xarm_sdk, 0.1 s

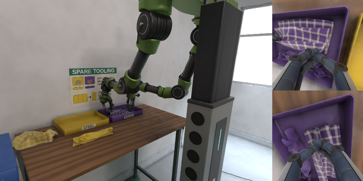R 618 -99 900, 14 4 -99, -99 10 -14, 0, tips 0 -3 144, 12 -1 146, -12 5 147. L 641 89 904, 0 -38 -93, 3 93 -38, 0, tips 0 2 144, 12 -6 148, -12 1 146. Base. Camera -430 777 1344, 73 -66 -21, -66 -75 4
right.set_servo_cartesian([617.6, -99.0, 900.2, -172.1, 2.8, -95.6])
right.set_gripper_position(0)
right.move_thumb(0.0, -2.9, 144.1)
right.move_index(11.5, -1.0, 145.7)
right.move_middle(-11.5, 4.6, 147.1)
left.set_servo_cartesian([640.6, 89.0, 904.4, -157.8, 0.7, 178.2])
left.set_gripper_position(0)
left.move_thumb(0.0, 2.3, 144.0)
left.move_index(11.5, -5.8, 147.8)
left.move_middle(-11.5, 1.1, 145.5)
base.move(0.0, 0.0, 0.0)

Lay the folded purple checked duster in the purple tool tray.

right.set_servo_cartesian([619.6, -98.1, 900.5, -171.1, 3.3, -95.5])
right.move_thumb(0.0, 18.9, 130.6)
right.move_index(11.5, -18.6, 135.0)
right.move_middle(-11.5, -16.9, 135.4)
left.set_servo_cartesian([642.6, 89.6, 903.3, -157.8, 0.7, 178.2])
left.move_thumb(0.0, -20.5, 129.3)
left.move_index(11.5, 17.5, 135.0)
left.move_middle(-11.5, 18.2, 135.4)
base.move(0.0, -0.1, 0.0)
